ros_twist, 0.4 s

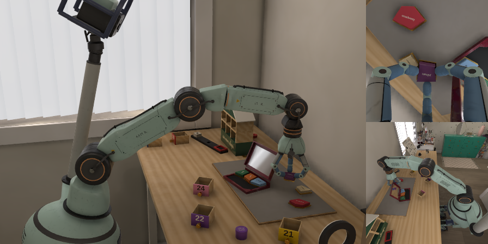R 638 -121 825, 1 0 -100, -53 85 0, 34, tips 0 -27 133, 23 13 133, -19 11 132. Base. Camera -23 -1342 1467, 21 93 -31, 97 -23 -1

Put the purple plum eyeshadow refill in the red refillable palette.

twist: {linear: {x: -0.175, y: -0.036, z: 0.040}, angular: {x: 0.00, y: 0.02, z: -1.67}}
gripper: {position: 0.019}
thumb: {thumb_x: 0.000, thumb_y: 0.005, thumb_z: -0.002}
index: {index_x: -0.003, index_y: -0.003, index_z: -0.003}
middle: {middle_x: 0.000, middle_y: 0.000, middle_z: -0.003}
cmd_vel: {linear: {x: 0.000, y: 0.000}, angular: {z: 0.000}}
